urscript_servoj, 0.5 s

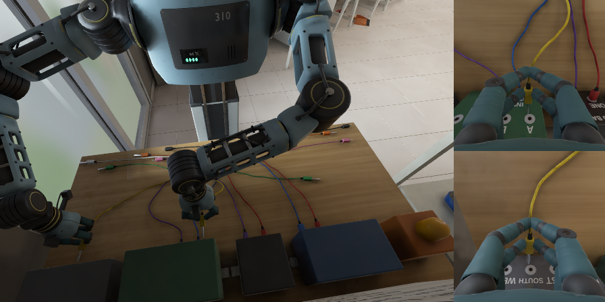R joints 61 76 -90 91 82 -62 -73, 420 -443 49, 0 0 -100, 0 100 0, 0, tips 19 -3 131, 19 7 132, -19 12 131, -19 -11 130. L joints 72 0 -94 77 73 -83 -12, 418 -82 105, -1 1 -100, 0 100 1, 0, tips 19 4 131, 19 -5 132, -19 -13 130, -19 10 130. Torso joints 794. Base. Camera 635 -18 674, -59 5 -81, 13 99 -4
servoj([1.0716, 1.3180, -1.5757, 1.5898, 1.4226, -1.0853, -1.2658]) # right
rq_move(255) # right
set_thumb([0.019, -0.003, 0.131]) # right
set_index([0.019, 0.007, 0.132]) # right
set_middle([-0.019, 0.012, 0.131]) # right
set_ring([-0.019, -0.011, 0.130]) # right
servoj([1.2497, 0.0005, -1.6319, 1.3371, 1.2742, -1.4481, -0.2099]) # left
rq_move(255) # left
set_thumb([0.019, 0.004, 0.131]) # left
set_index([0.019, -0.005, 0.132]) # left
set_middle([-0.019, -0.013, 0.130]) # left
set_ring([-0.019, 0.010, 0.130]) # left
set_torso([0.794])
set_base([0.000, 0.000, 0.0000])

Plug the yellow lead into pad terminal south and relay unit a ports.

servoj([1.0689, 1.3132, -1.5768, 1.5852, 1.4163, -1.0794, -1.2591]) # right
set_thumb([0.019, 0.025, 0.111]) # right
set_index([0.019, -0.034, 0.100]) # right
set_middle([-0.019, -0.026, 0.104]) # right
set_ring([-0.019, 0.026, 0.104]) # right
servoj([1.2453, 0.0027, -1.6333, 1.3314, 1.2649, -1.4353, -0.2094]) # left
set_thumb([0.019, -0.023, 0.112]) # left
set_index([0.019, 0.037, 0.098]) # left
set_middle([-0.019, 0.024, 0.105]) # left
set_ring([-0.019, -0.026, 0.103]) # left
set_base([0.000, 0.000, -0.0003])
